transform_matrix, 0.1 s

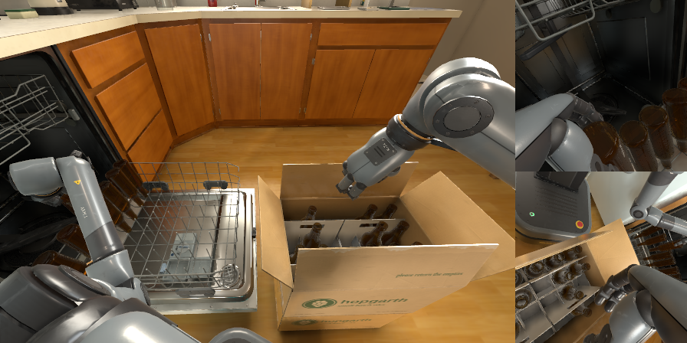R 499 -58 684, 49 -11 -86, -58 70 -42, 41, tips 17 18 124, 26 76 125, 6 76 125, -13 40 66. L 264 729 511, 28 5 -96, 23 -97 2, 49, tips 17 -15 124, 27 -80 125, 6 -81 124, -13 -42 57. Base. Head 24 42. Camera 127 34 995, 68 30 -67, 41 -91 0
right matrix: -0.651 -0.577 0.493 0.499 -0.706 0.699 -0.114 -0.058 -0.278 -0.422 -0.863 0.684; gripper: 0.041; thumb: 0.017 0.018 0.124; index: 0.026 0.076 0.125; middle: 0.006 0.076 0.125; ring: -0.013 0.040 0.066
left matrix: 0.931 0.232 0.281 0.264 0.228 -0.973 0.049 0.729 0.285 0.018 -0.958 0.511; gripper: 0.049; thumb: 0.017 -0.015 0.124; index: 0.027 -0.080 0.125; middle: 0.006 -0.081 0.124; ring: -0.013 -0.042 0.057
base: 0.000 0.000 0.000
head: 0.420 0.732

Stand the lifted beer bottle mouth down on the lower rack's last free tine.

right matrix: -0.651 -0.577 0.493 0.498 -0.706 0.699 -0.114 -0.058 -0.278 -0.422 -0.863 0.684; gripper: 0.042
left matrix: 0.930 0.232 0.286 0.263 0.231 -0.972 0.038 0.731 0.287 0.031 -0.957 0.484; gripper: 0.034; thumb: 0.020 -0.048 0.115; index: 0.026 -0.064 0.123; middle: 0.006 -0.062 0.119; ring: -0.013 -0.041 0.057
head: 0.417 0.735
